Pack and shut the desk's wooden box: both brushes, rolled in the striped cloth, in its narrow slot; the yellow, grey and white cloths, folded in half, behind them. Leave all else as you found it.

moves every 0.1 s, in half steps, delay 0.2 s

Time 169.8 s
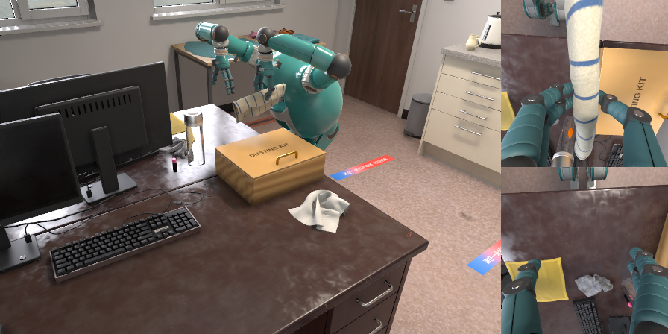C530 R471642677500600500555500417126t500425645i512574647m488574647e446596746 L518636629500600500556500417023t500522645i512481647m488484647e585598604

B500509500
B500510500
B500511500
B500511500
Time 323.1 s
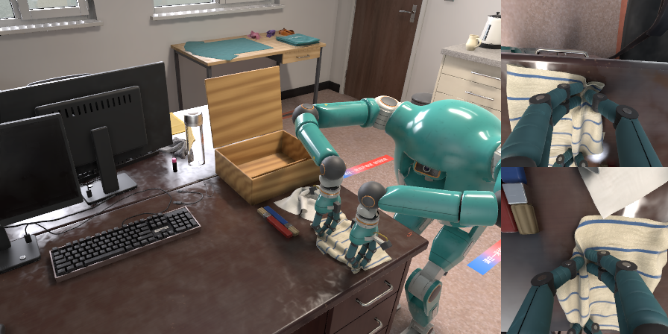C530 R561697488499600500583501555001t500490647i512508647m488509647e551631560 L581698453500600500417500444003t500509646i512490647m488488647e647625420

R500510502t500515493i500489495m500488495 L500506498t500499499m500501499
Rt500526486i500481490m500481490 L500508498i500507499
R500508500t500534479i500475486m500474486 Lt500497499i500503499m500503499
Rm500475486 Lt500486494i500509495m500511496
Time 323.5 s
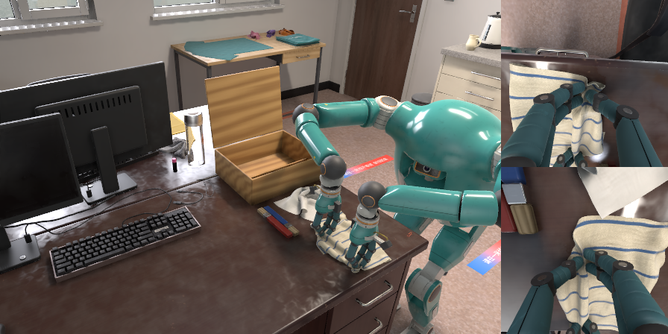C530 R562697488499600500583501555000t500490647i512506648m488508648e551631560 L581697453500600500417500444002t500510646i512493647m488491647e647625420

L500506498t500476488i500517491m500519492
Lt500470481i500523487m500524487
hold
R498508500t500532480 L500508500m500523488
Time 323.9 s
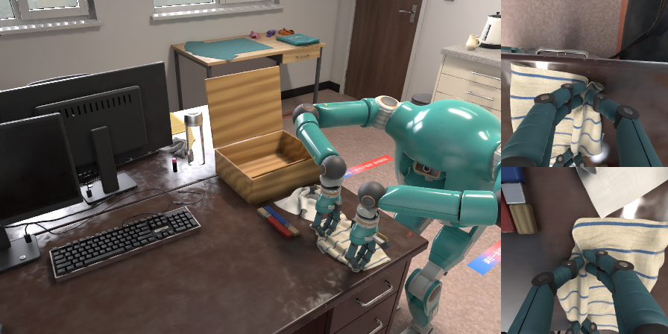C530 R562697488499600500583501555000t500491647i512506647m488508647e551631560 L581698453500600500417500444000t500510646i512494647m488492647e647625420

hold
hold
hold
hold
hold
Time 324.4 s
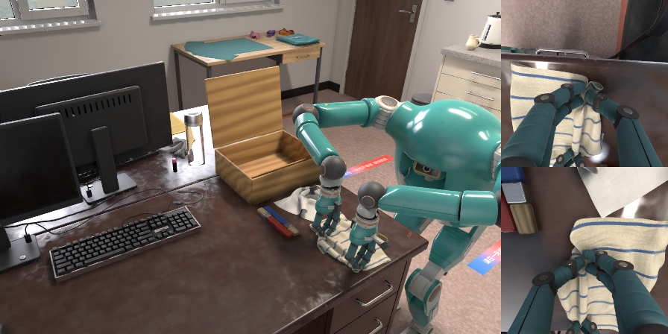C530 R562697488499600500583501555000t500492646i512505647m488507647e551631560 L581698453500600500417500444000t500509646i512494647m488492646e647625420

R500500502 L502500500
R501492504 L502490500
R501476504 L504474501
R505462503 L505460503
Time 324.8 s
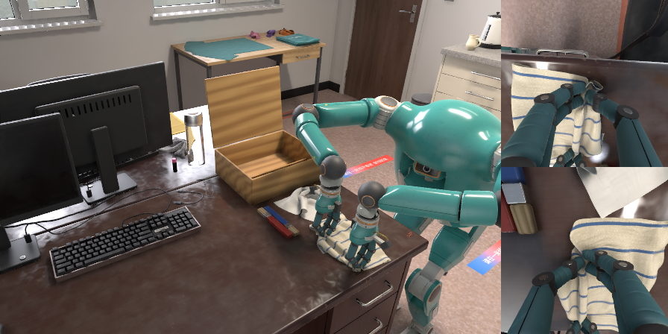C530 R562696488499600500583500555000t500492646i512505647m488507647e551631560 L582697453501600500417500444000t500509646i512494647m488492646e647625420

R507454505500498498500 L507452505
R508450506 L510448506
R510448508 L512446508
R512448508 L514446509
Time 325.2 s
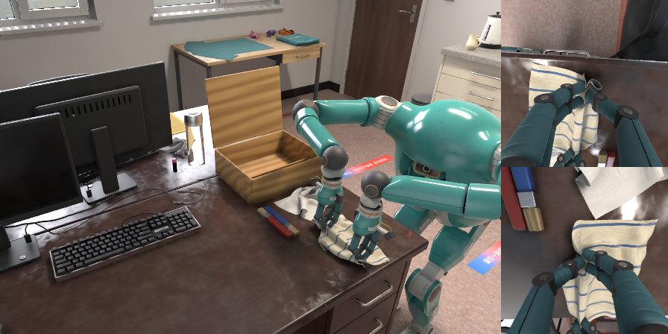C530 R563688489500600500583500556000t500492646i512505647m488507647e551627562 L583688454500600500417500444000t500509646i512494647m488492646e648622420

R512450509e503468505 L515448511e504486501
R515450511 L517450512500502500500e513470501
R517450511 L522450514
R519450512 L522448516
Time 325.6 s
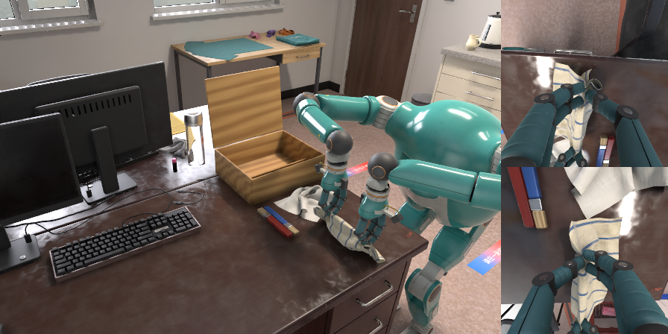C530 R566677491500600500583500556000t500492646i512505647m488507647e551621563 L586677456500600500417500444000t500509646i512494647m488492646e651617420

R522454516 L526454517
R524454515 L526454517
R526452517 L529454518
R524454517 L531454520
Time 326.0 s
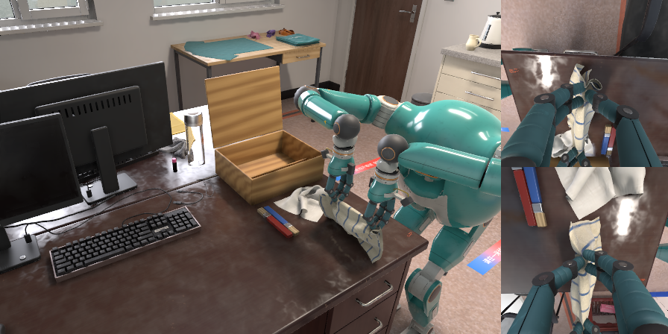C530 R570666494500600500583500556000t500492646i512505647m488507647e552616565 L591666459500600500417500445000t500509646i512494647m488492646e654610420

R526456517 L530454522
R527456519e508468508 L529456520
R529458518e508470508 L531458520
R529460520 L532460522
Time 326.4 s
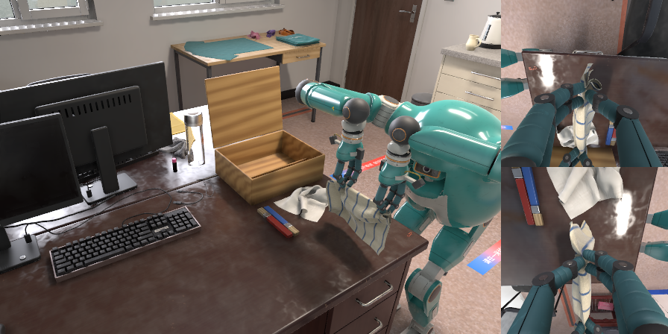C530 R576656498500600500583500556000t500492646i512505647m488507647e553611567 L598655464500600500417500445000t500509646i512494647m488492646e657605420

R527464519 L529466520
R524470515 L526470517
R519480512 L519480512
R512486509 L512488508
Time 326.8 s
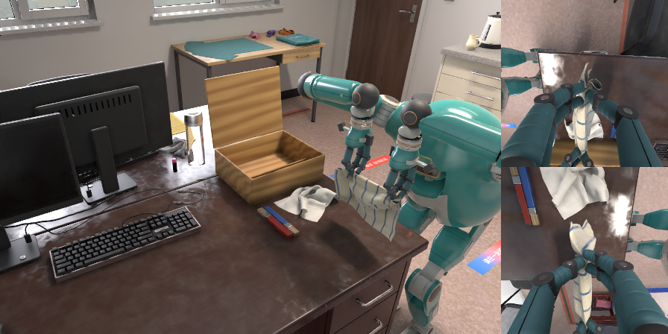C530 R582647502500600500583500556000t500492646i512505647m488507647e555605569 L604647468500600500417500445000t500509646i512494647m488492646e660600421

L505494505
R502498500 L502498502
hold
R500500500
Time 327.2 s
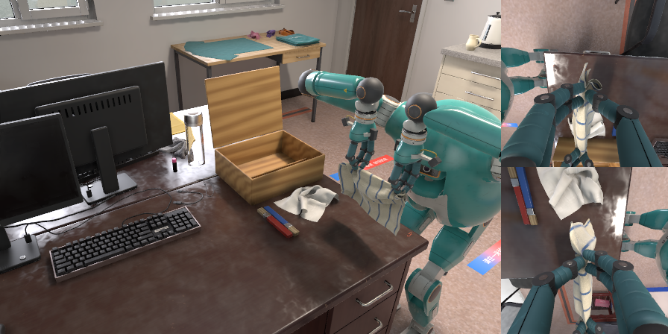C530 R584645503500600500583500556000t500492646i512505647m488507647e555603569 L607645470500600500417500445000t500509646i512494647m488492646e662599421

hold
hold
hold
hold
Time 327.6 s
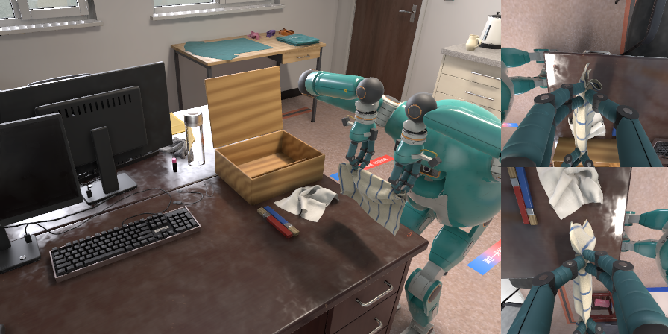C530 R584644503500600500583500556000t500492646i512505647m488507647e555603569 L607645470500600500417500445000t500509646i512494647m488492646e662599421

hold
hold
hold
hold
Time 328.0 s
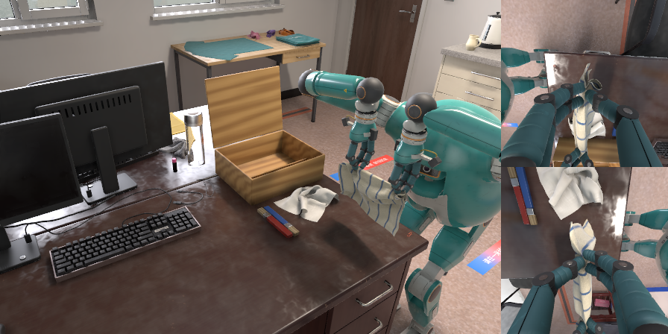C530 R584644503500600500583500556000t500492646i512505647m488507647e555603569 L607645470500600500417500445000t500509646i512494647m488492646e662599421

hold
hold
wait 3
R512500508 L512500508
R524500515 L524500515
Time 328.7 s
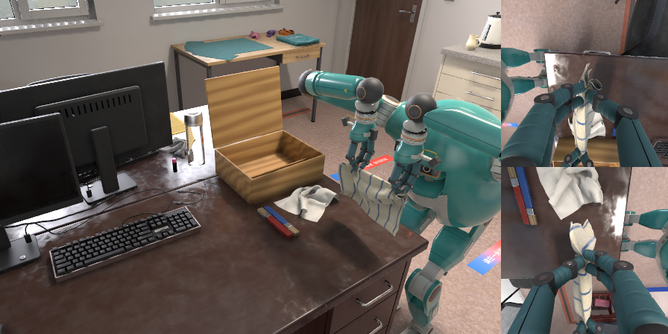C530 R584645503500600500583500556000t500492646i512505647m488507647e555603569 L607645470500600500417500445000t500509646i512494647m488492646e662599421

R536502525 L536502525
R546504531e503488514 L546504531e518488498
R546508533e503488512 L548508532e518488500
R544512529e502494508 L544512529e512494497
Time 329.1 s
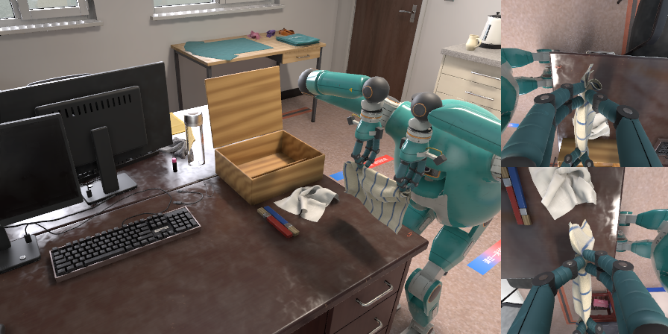C530 R591645507500600500583500556000t500492646i512505647m488507647e555603570 L613645474500600500417500445000t500509646i512494647m488492646e663598421

R529516520 L529516520e507500496
R514522509 L514522509e503504495
R500538498 L498538498e496514493
R488552491 L486552491
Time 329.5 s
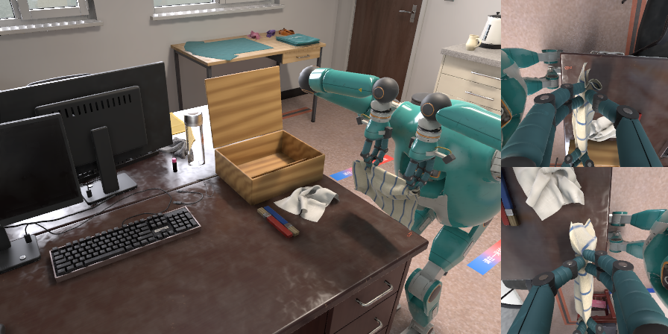C530 R598648513500600500583500556000t500492646i512505647m488507647e556601572 L621648479500600500417500445000t500509646i512494647m488492646e666596420

R479556488 L478556486
R476552485 L476550485502500500500
R474548483 L473546481
R471544480 L471544480
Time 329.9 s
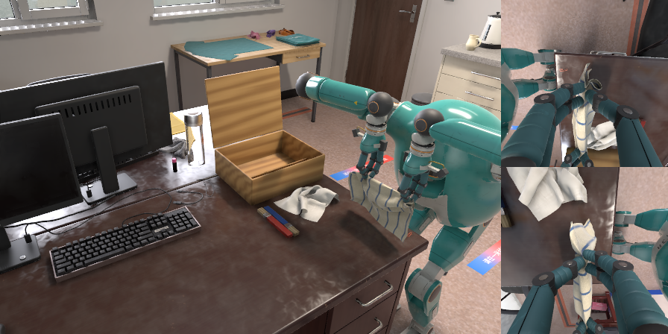C530 R595659511500600500583500556000t500492646i512505647m488507647e554606571 L618659477500600500417500445000t500509646i512494647m488492646e664601419

R468542478e493522497 L468542478
R466542477e495518497 L466542477
R464538475 L464540475
R462538476 L462538476
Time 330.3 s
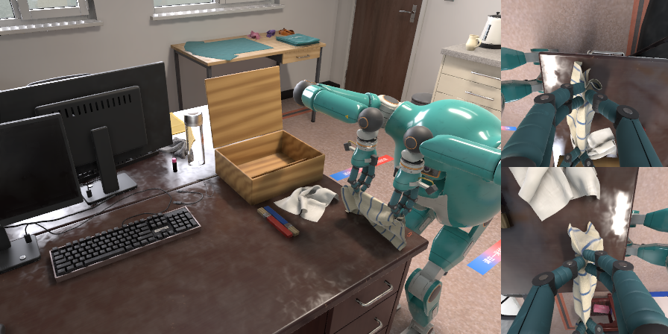C530 R589669506500600500583499556000t500492646i512505647m488507647e552613570 L611668473501600501417501445000t500509646i512494647m488492646e662607417

R462538476 L462536476e486516501
R464538475 L463538474498500500500
R464538475 L463538474
R464538477 L464538475
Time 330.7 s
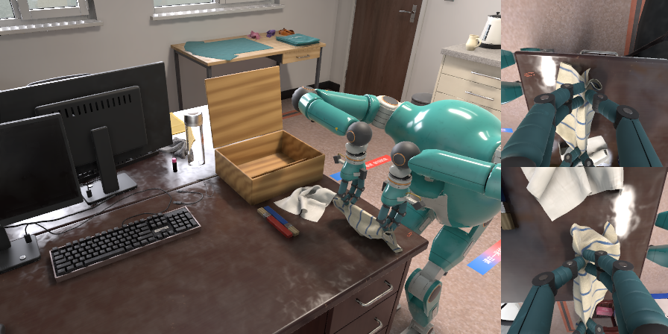C530 R580677501501600500583499556000t500492646i512505647m488507647e551618569 L603677467501600501417501445000t500509646i512494647m488492646e658612417

R464538477 L464538477
R464538475 L464538477
R462536476 L464536475
R462536476 L463534474
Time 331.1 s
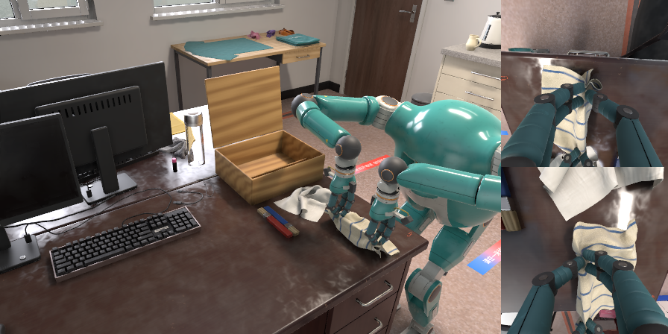C530 R573686496501600500583499556000t500492646i512505647m488507647e550624566 L595686462501600500417501445000t500509646i512494647m488492646e654617418

R461532474 L461532474
R461528474e504514481 L459528472
R464522475e504510483 L462522476
R466516479e504510483 L468516478
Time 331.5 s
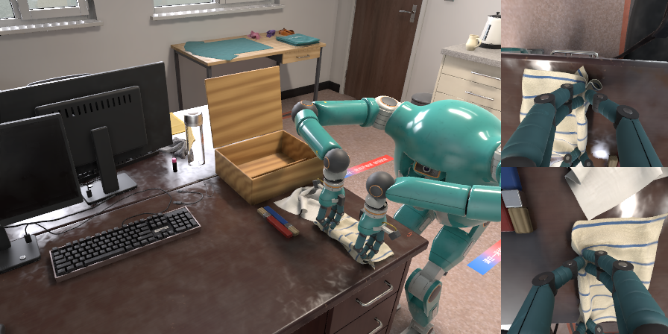C530 R564693490501600500583499556000t500492646i512505647m488507647e551629563 L586693456501600500417501445000t500509646i512494647m488492646e650622419

R476512485e504504489 L476512485
R483510489 L483508488
R490504494
hold
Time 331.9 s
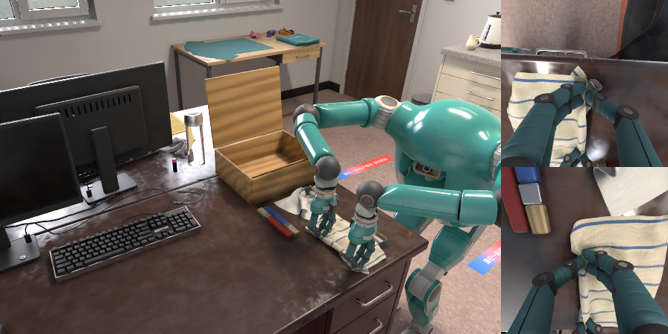C530 R558696486501600500583499556000t500492646i512505647m488507647e552631559 L580696452501600501417501445000t500509646i512494647m488492646e646625421

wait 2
Rt500527483i500480489m500479489 Lt500474484i500520489m500519490
Rt500510492i500495495m500494495 Lt500490493i500505495m500505496
Rt500490498i500513499m500511499 Lt500510499i500488499m500489500
Rt500482500i500520500m500518500 Lt500517500i500482500m500483500
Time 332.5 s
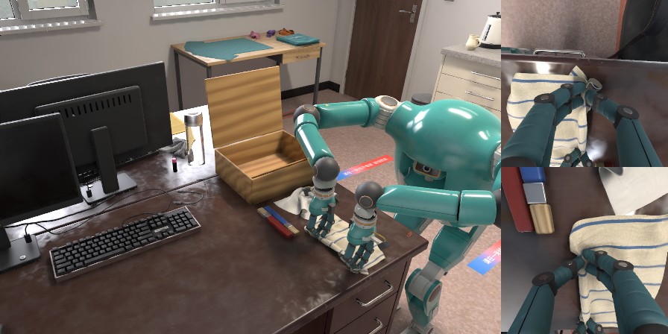C530 R557696485501600500583500556000t500492646i512505647m488507647e552631558 L579696452501600500417501445000t500509646i512494647m488492646e646625421

Rt500480501i500522501m500519501 Lt500520501i500480501m500481501
Rt500488501i500512501m500511501 Lt500511501i500489501m500489501
Rt500496500i500504500 Lm500496500
hold
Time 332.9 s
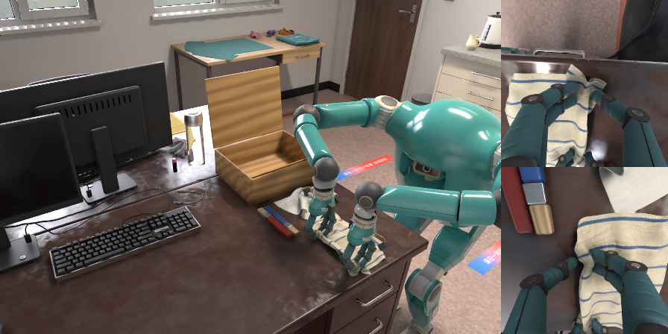C530 R557697485500600500583500556027t500477645i512521646m488521646e552631558 L579697451501600500417501445028t500523645i512479646m488479646e646625421

Rt500501500 Lt500499500
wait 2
R500492500 L500492500
R502480500 L500480500
R502466502 L500466502
R502458502t500501500m500499500 L503458503
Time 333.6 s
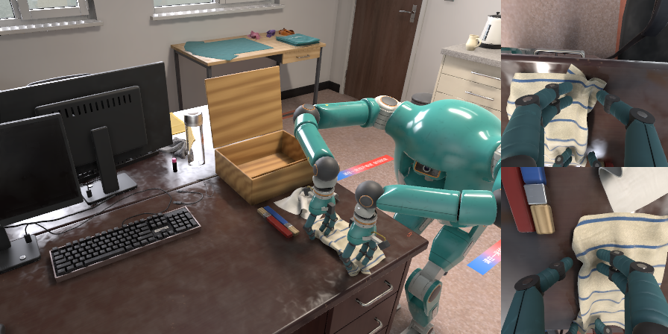C530 R557695485500600500583500556034t500474645i512525646m488525647e552631559 L579695451501600500417501445035t500526645i512475647m488475646e646625421

R505454505i500499500 L507454505t500496499i500503499m500502499
R510452508i500500501 L510452506t500498500i500502500m500502500
R516452517t500504499i500497499m500497499 L521452510t500494499i500505499m500504500
R524454525t500502500i500497500m500498500 L532454515t500499501i500501501m500502501e525468492
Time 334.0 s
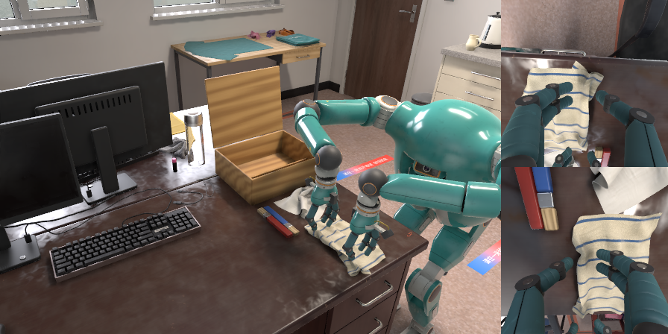C530 R558686486500600500583500556033t500475645i512525646m488525647e552627559 L580686452500600500417500445032t500525645i512476646m488475646e647621421

R531458536t500506499i500495499m500496499 L541458519t500496500i500503500m500502500e527468492
R536462543t500501500i500498500m500498500 L548462524t500491497i500507498m500507498
R539470544t500505498i500496499m500496499e497476533 L551470527t500501500i500501500m500501500
R541478544t500499501i500499501m500499501e498478535 L553480527t500502501
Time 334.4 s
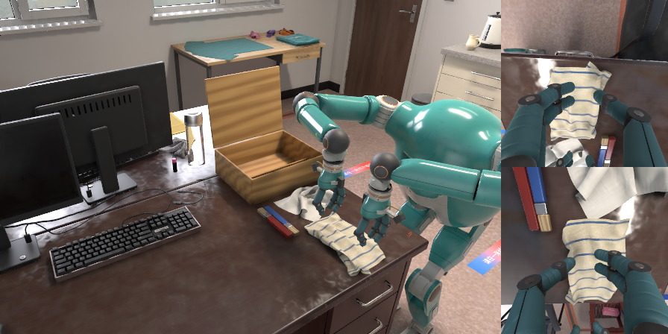C530 R564676492500600500583500556026t500479645i512522646m488522646e551621564 L588676456500600500417500445026t500521645i512479646m488478646e652615420

R540488542t500502500i500498500m500499500 L551488525t500505502m500498501
R539498538t500497501i500501500m500502500 L549498526i500499501
R539506536t500499500m500500501 L549506526
R541512538i500501500 L547512526
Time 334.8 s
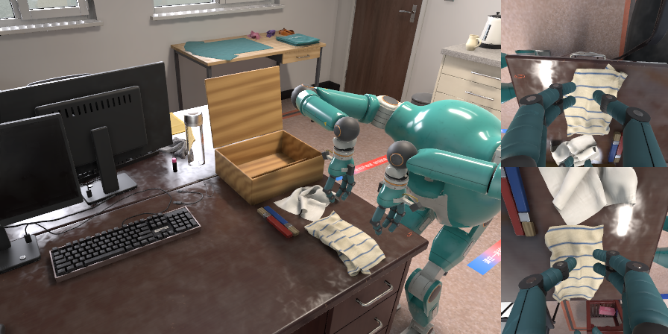C530 R573672502500600500583500556023t500480645i512520646m488520646e551617572 L599672462500600500417500445025t500521645i512479646m488480646e658611417

R539516534m500499500 L543516525e515494495
R533516527 L538518522t500499499i500501499
R525516521i500499501 L528516516t500499500
R518512514 L519512510
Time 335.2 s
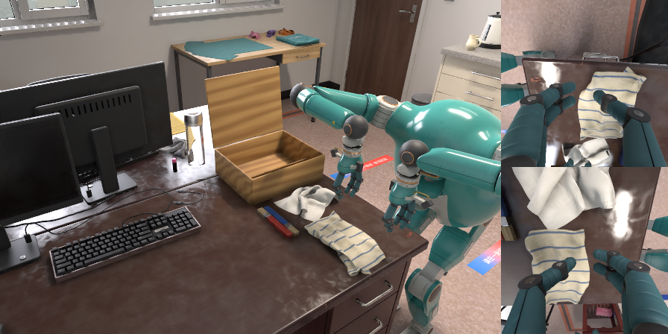C530 R581675510500600500583500556025t500479645i512521646m488520647e550617576 L609675467500600500417500445026t500522645i512479647m488479646e662610416

R508506506i500499500 L510506506
Lm500501500
hold
R500500500
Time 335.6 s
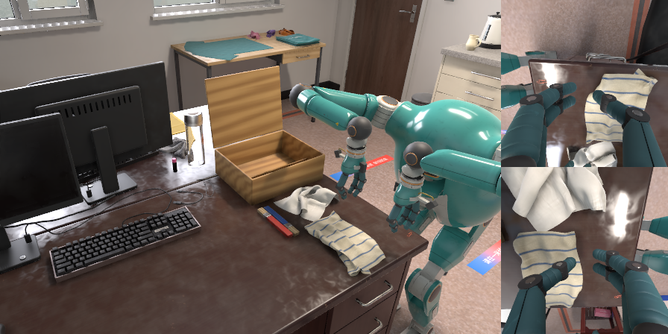C530 R584677512500600500583500556024t500479645i512520647m488520646e550618578 L613677469501600500417500445024t500521645i512480646m488479646e663611415

hold
R495504497 L493504495
R490508494 L484508493
R486512491 L473512490
R483518488e499504496 L466516485
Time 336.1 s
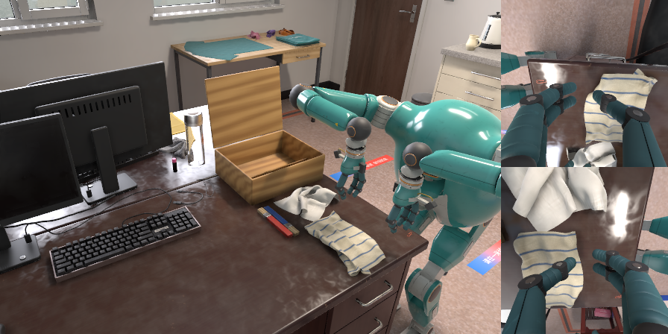C530 R584678512500600500583500556024t500479645i512520646m488520646e550618578 L612678469501600500417501445024t500521645i512480646m488480646e663611415

R480524486 L463524484
R478528486 L463530484t500499500i500499500
R481532488t500503499i500497499m500498499 L466532485t500500501i500500501
R483534489t500499500i500500501m500501500 L473532488t500501500
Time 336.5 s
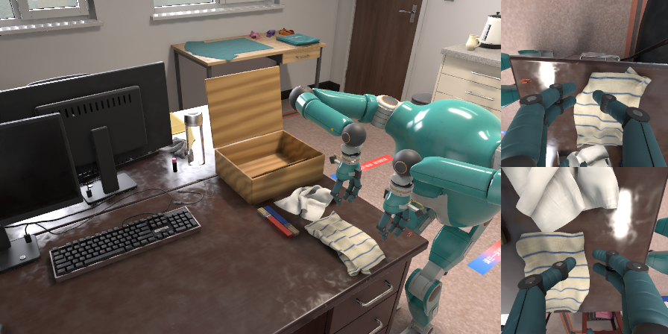C530 R580682509500600500583499556024t500479645i512520646m488520646e549620577 L605682466501600500417501445024t500521645i512480646m488480646e660614416

R488536492t500503499i500497499m500497499 L479536490t500501500
R490536494t500507498i500495498m500494499 L486538493
R493536495t500500501i500501500m500500501 L491536496
R495534497 L493534497
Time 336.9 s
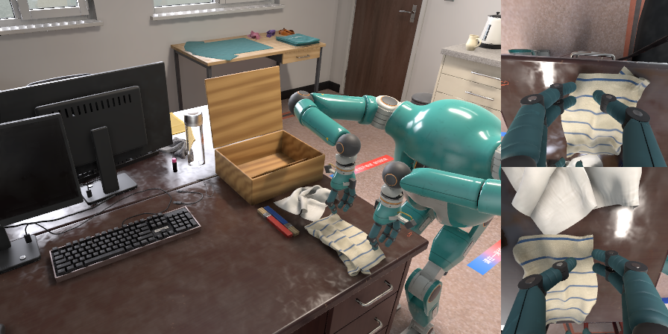C530 R576690507501600500583499556021t500480644i512518646m488518646e549624575 L599690463501600500417501445024t500521646i512480647m488480646e656618416

R498526498 L498528498
R500518498 L500518500
Rt500499500m500501500 L500508500
R500502500
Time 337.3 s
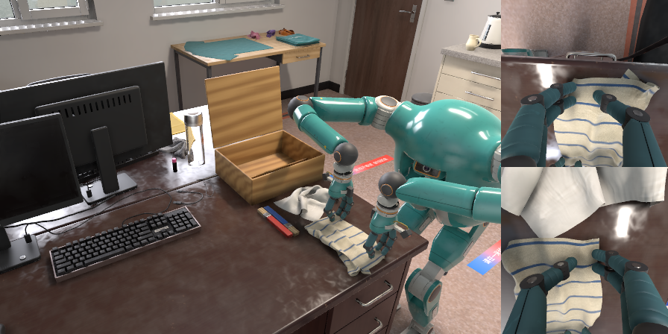C530 R575696507500600500583500556022t500480645i512519646m488519647e548629575 L598696463501600500417501445024t500521646i512480647m488480646e654622416

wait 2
R500502500 L500502500
R500504500 L500504500
R500506500 L500506500
R500508500 L500506500
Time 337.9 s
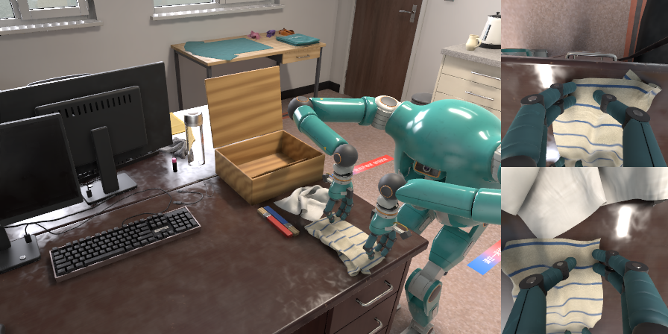C530 R576697506500600500583500556023t500479645i512519646m488519647e548629575 L598697463501600500417501445024t500521646i512480647m488480646e654623416

L500506500
L500506498
R500506500 L500506498i500499500
Lt500499500
Ri500501501
Rm500501501 Lm500499501
hold
Ri500502501
Rt500499501
hold
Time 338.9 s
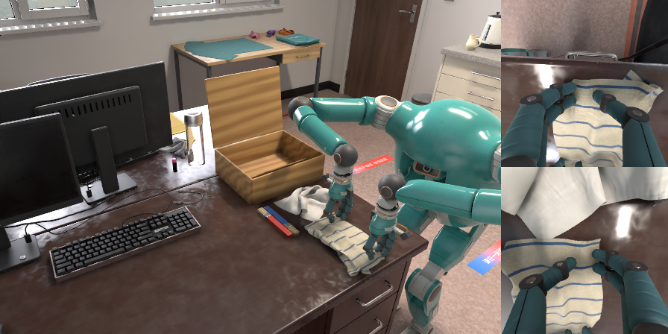C530 R576697506500600500583500556023t500480646i512519647m488519647e548630574 L598698463501600500417501445023t500520646i512480646m488481646e654623416

Li500500501
Rt500505500i500495500m500495500 Lt500495500i500504501m500504501
Lm500505500
Rt500506500i500495500m500495500 Lt500494500i500505500m500505500
Rt500505500i500495500m500495500 Lt500495500i500505500m500505500
Rt500505500i500495500m500495500 Lt500495500i500505500m500505500
Rt500505500i500495500m500495500 Lt500495500i500505500m500505500
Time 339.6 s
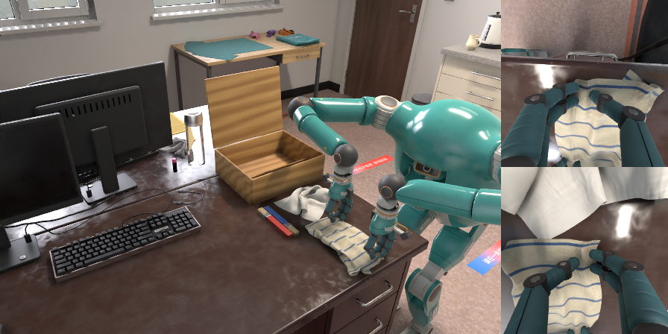C530 R576697506500600500583500556013t500485646i512514647m488515647e548630574 L598698463501600500417501445013t500515646i512485646m488485646e654623416

Rt500505500i500495500m500495500 Lt500495500i500505500m500505500
Rt500505500i500495500m500495500 Lt500495500i500504500m500505500
Rt500504500i500495500m500495500 Lt500495500i500504500m500504500
Rt500504500i500495500m500495500 Lt500495500i500504500m500504500
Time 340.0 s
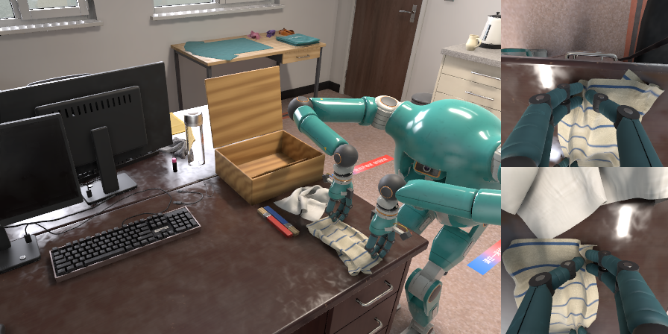C530 R576697506500600500583500556001t500491645i512509646m488509646e548630574 L598698463501600500417501445001t500509646i512491646m488491646e654623416

Rt500501500i500495500m500495500 Lt500494500i500504500m500505500
Ri500494500m500494500 Lt500500499i500505500m500505500
Rt500507497i500495498m500495498 Lt500500499i500506500m500506500
R498508500t500519491i500487493m500487493 Li500507499m500502499
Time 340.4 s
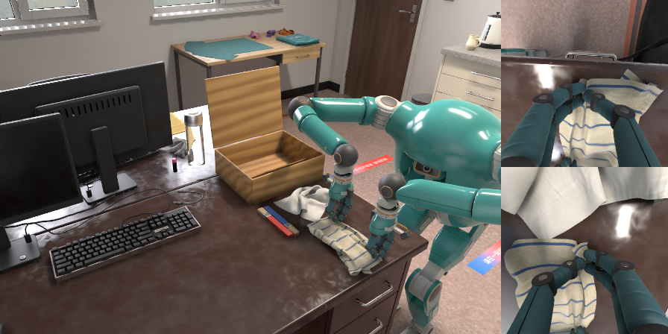C530 R576697506500600500583500556000t500492646i512506647m488506647e548629574 L598697463500600500417500445000t500506647i512492647m488493647e654623416

R498506500t500529483i500479488m500480488 Lt500491496i500505497m500505497
R498506500t500530481i500477487m500477487 L500506498t500479490i500512493m500513493
Lt500471482i500519488m500521488
R500506502 Lt500470480i500522487m500523487
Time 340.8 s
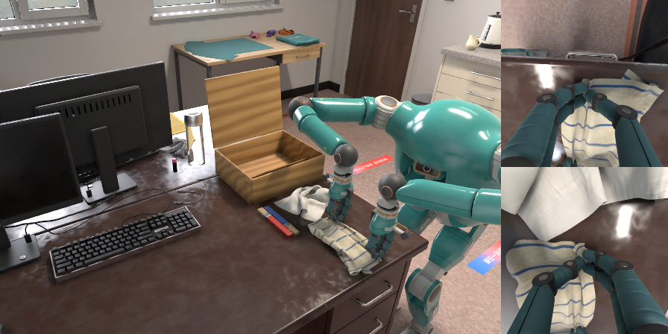C530 R576697506500600500583500556000t500493646i512505647m488504647e548630574 L598698463500600500417501445000t500508646i512495647m488495647e654623416

L500506498t500471481i500522488m500522488
hold
R498508502
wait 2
R498498500 L500496498
R496488499 L497486497
R491472496 L495470495
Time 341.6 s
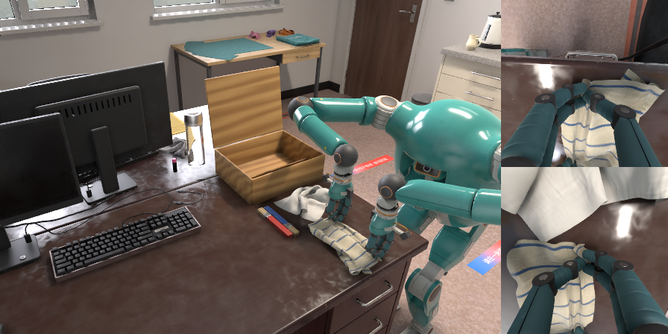C530 R575697506500600500583500556000t500493645i512505647m488503646e548630574 L598698463500600500417501445000t500505645i512496646m488497646e654623416

R488460494500502500500 L494456493
R486450493 L492446492
R481444490 L490442490
R479442488 L487440489498500502500
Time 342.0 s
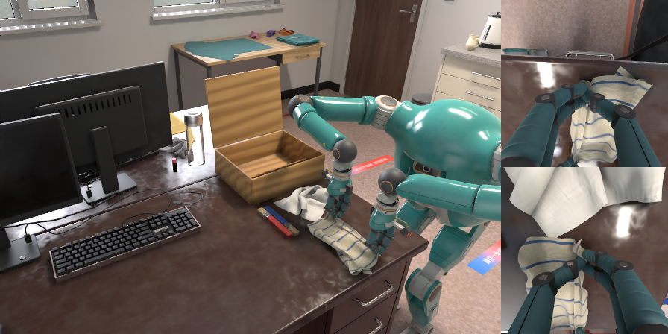C530 R574692505500600500583500556000t500494645i512505647m488503646e548627574 L597692462501600500417501445000t500505645i512496646m488497646e654621417

R478442486500500502500 L485440489497500505500
R476442485499500504500 L483442488497498505500
R474444483497500507500e507468494 L480444486497500505500
R474444483497502505500e507468496 L480446484497500503500
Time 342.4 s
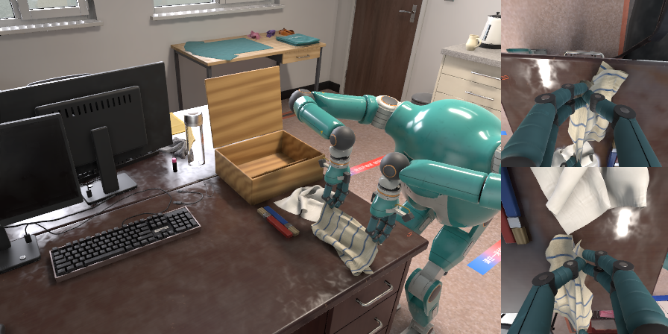C530 R570679503500600500583500555000t500494645i512505647m488503646e549622574 L594679460499600499417499445000t500505645i512496646m488497646e656615417

R473444481497500505500 L480444484495500503500
R471446482497500507500 L478444484495500505500e500472510
R471446482497500507500 L478444484497500505500e500472510
R472444484497500505500 L480446484497500505500e498476511
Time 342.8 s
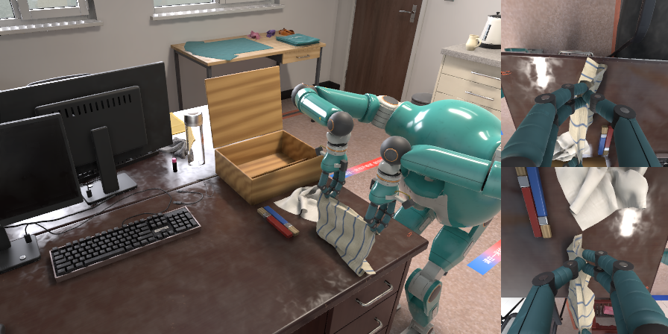C530 R564666499496600497583505555000t500494645i512505647m488503646e551616572 L589666457496600497417495445000t500505645i512496646m488497646e655611419

R474444483497500505500 L478446484495500505500
R474444483495500507500 L478444484495500507500
R476444485496500509500 L480442484494500508500
R476442485496502509500 L480442484494498508500
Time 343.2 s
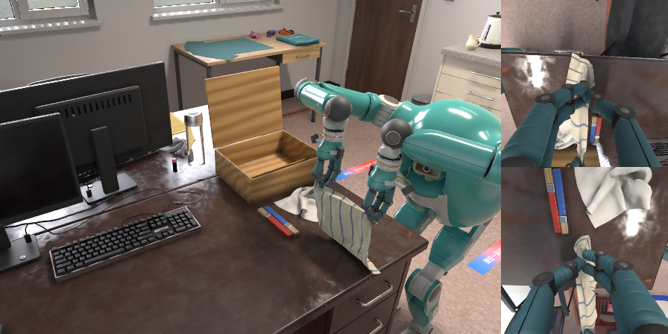C530 R558654495493600495583509555000t500494645i512505647m488503646e553610569 L584654453492599494417490445000t500505645i512496646m488497646e655605422

R476442485494502510500 L478442484494500508500
R477444487494500510500 L478442484494500508500
R477444487495500507500e516468490 L478444484494500508500
R479448488495500507500e515470486 L482450486495500507500
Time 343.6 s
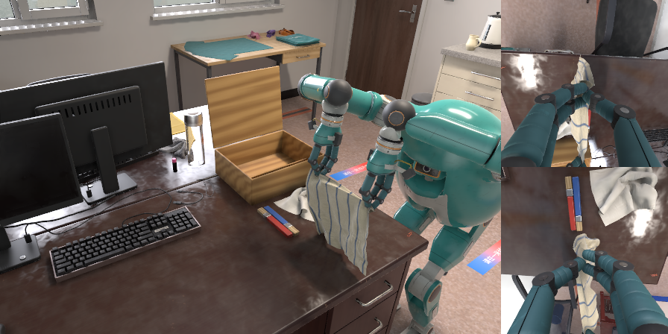C530 R553641491486599491582516554000t500494645i512505647m488503646e555605567 L580641450486599491418483445000t500505645i512496646m488497646e654600425

R483456489495500507500 L485456489495500507500
R486468493 L488466491
R491478496499502504500 L490478494497498503500
R495490497 L495490495
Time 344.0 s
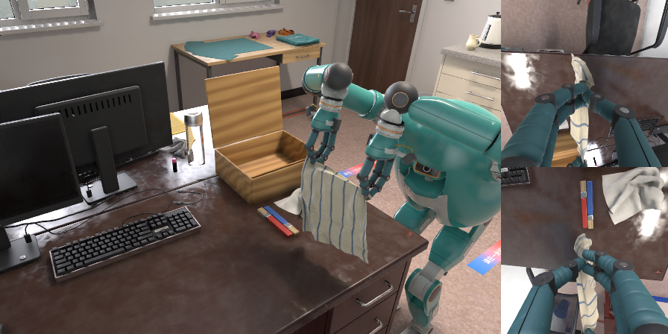C530 R549630488482598487581522554000t500494645i512505647m488503646e558600564 L575630447481597488419477446000t500505645i512495646m488497646e652596428

hold
hold
hold
hold
